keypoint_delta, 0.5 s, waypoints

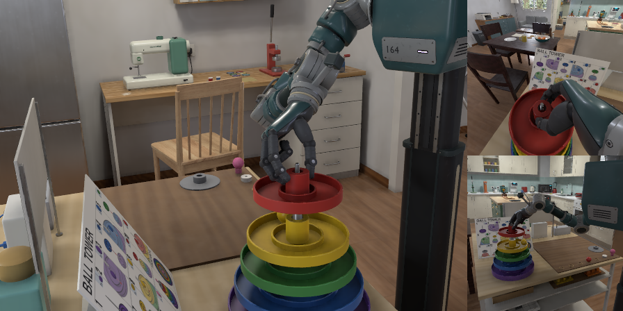R 96 327 835, 19 83 -53, -94 -1 -34, 33, tips 15 23 124, 23 71 125, 6 71 125, -10 42 56, -22 42 51. Base. Camera 616, -1 33 95, 100 5 0

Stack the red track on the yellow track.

R500543502487498493515499503t502527491i499485496m500486495r499500501l501499501 B500500500
